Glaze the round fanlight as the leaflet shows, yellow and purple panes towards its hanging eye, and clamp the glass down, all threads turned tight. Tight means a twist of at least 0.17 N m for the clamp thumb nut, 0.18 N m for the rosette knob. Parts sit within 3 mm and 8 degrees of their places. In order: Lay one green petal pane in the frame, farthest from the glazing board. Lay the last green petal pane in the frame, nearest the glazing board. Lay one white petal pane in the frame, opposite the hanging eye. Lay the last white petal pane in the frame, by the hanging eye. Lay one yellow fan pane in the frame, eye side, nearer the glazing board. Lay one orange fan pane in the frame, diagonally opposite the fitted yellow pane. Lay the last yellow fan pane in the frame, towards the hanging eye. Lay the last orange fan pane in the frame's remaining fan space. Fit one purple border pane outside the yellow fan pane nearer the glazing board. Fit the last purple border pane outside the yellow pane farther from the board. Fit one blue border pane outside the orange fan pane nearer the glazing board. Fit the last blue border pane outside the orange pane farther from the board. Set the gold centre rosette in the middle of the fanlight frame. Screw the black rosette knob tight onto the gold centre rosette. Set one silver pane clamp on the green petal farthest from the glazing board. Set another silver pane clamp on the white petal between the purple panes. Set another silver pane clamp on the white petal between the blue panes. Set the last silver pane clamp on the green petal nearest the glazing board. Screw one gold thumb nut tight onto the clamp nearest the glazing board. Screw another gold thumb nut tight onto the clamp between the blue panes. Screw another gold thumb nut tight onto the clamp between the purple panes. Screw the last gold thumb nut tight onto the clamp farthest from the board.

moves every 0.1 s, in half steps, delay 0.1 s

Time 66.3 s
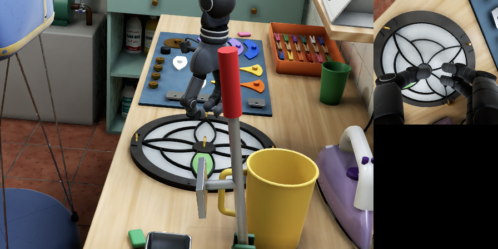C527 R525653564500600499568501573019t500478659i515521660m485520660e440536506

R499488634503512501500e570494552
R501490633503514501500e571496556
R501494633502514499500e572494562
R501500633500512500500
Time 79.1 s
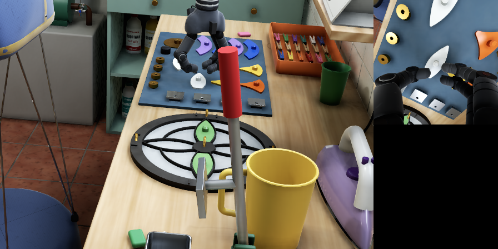C527 R525660640500600500590500544020t500478659i515521660m485521660e483534548

R498500501
R497498503
hold
hold
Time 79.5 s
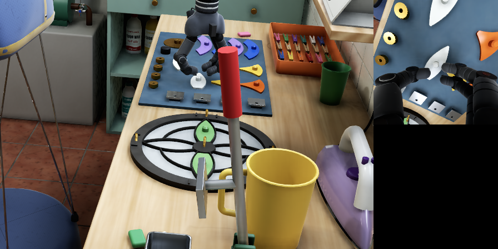C527 R525661640500600501590500544020t500478659i515521660m485521660e483536548

hold
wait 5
R499502503
R499506503498502501500
R498512501
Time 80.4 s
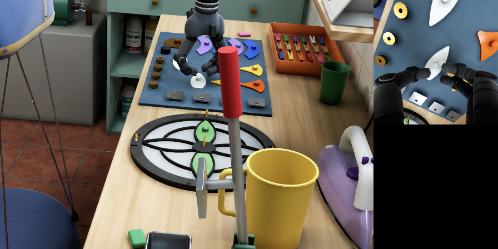C527 R525662640500600501590500544020t500478659i515521660m485521660e483536548

R498516501
R498516501
R499512503
R497508503
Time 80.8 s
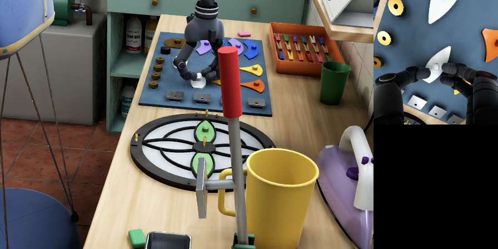C527 R525665640500600500590500543020t500478659i515521660m485521660e484538549

R497504503
hold
hold
Rt500505500i500496501m500495500
hold
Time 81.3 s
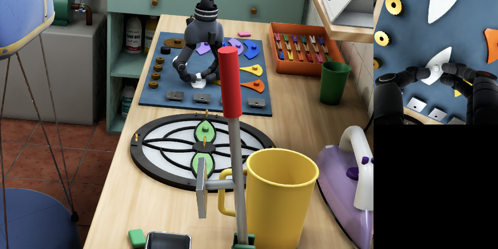C527 R524667640500600500590500543020t500478659i515521660m485521660e485539549

Ri500495500m500495500
Rt500503500i500495500m500495500
Rt500503500i500495500m500495500
Rt500503500i500495500m500495500
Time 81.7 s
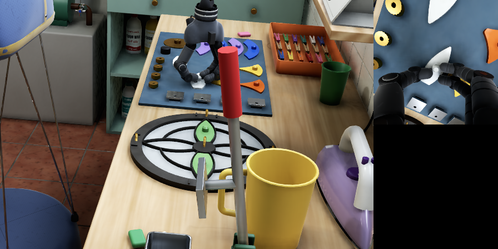C527 R524667640500600500590500543011t500482659i515516660m485515660e485539549

Rt500499500i500500499m500495500
Rm500495499
Rt500502498i500497498m500499499
Rt500505497i500495498m500499498
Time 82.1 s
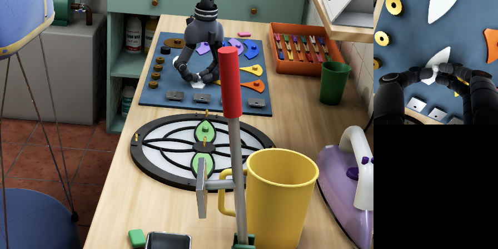C527 R524667640500600500590500543007t500483659i515515660m485509660e485539549

Rt500507497i500493498m500498498
Rt500506497i500494498
hold
Rt500506497i500492497m500498499
hold
R499498503500502500500
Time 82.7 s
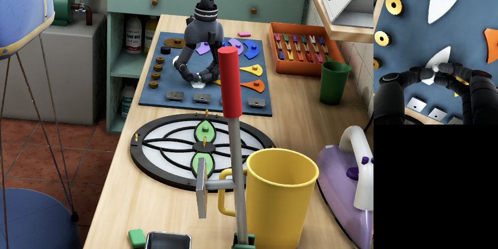C527 R524667640500600500590500543004t500484659i515515660m485506658e485539549

Rt500505497i500493497
Rt500503498i500494498m500502501
Ri500495498
R499496503t500503499
R499488503
R498476501m500501501
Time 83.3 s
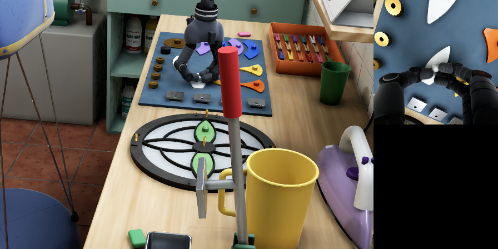C527 R525666640500600500591500542004t500484659i515514661m485507658e485539549

R496462495500496500500
R494452487500492500500e478468486
R492452464500482500500
R486460434500466500500
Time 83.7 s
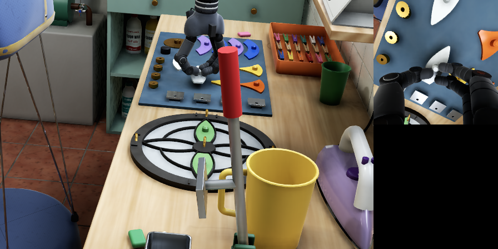C527 R524660638500600500589500545004t500484659i515514661m485508659e482535547

R479472406500452500500t500504498e436480426
R476482388500444500500t500504497m500499499e424482420
R475484382500440500500t500505497i500494497e420490420
R473486383498438501500e418498421
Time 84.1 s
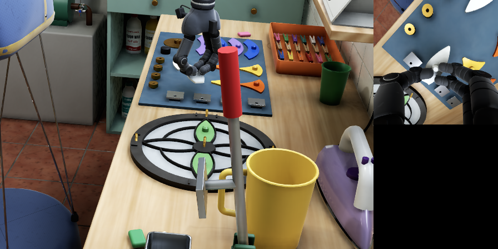C527 R521654620500600501570499571004t500484659i515514661m485508659e469529533

R475488382498438501500t500506496i500493496m500498499e415498424
R474494380498438501500i500492496e412502428
R475500382498438501500e415506433
R474504380498438501500t500507496e417514437
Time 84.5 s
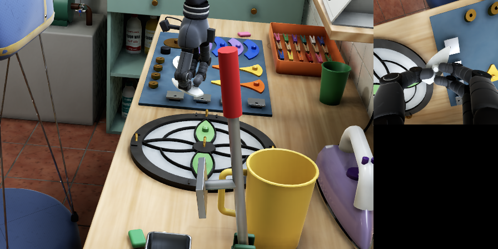C527 R515652594500600501532499595004t500484659i515515661m485506658e450528516

R474508380498438501500m500499500e416516439
R473510383497440499500e416518446
R475512391497444499500e424520453
R479516404497450499500e437522463
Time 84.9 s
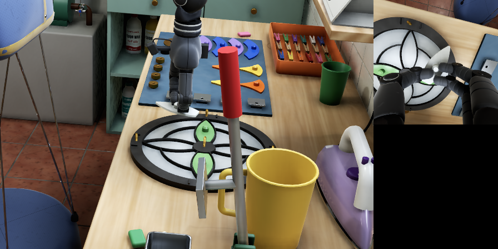C527 R510654568500600501487499599003t500484659i515515661m485505658e432531503

R487524431498462501500
R493532459498478501500
R496532486497490499500
R497524499t500506497
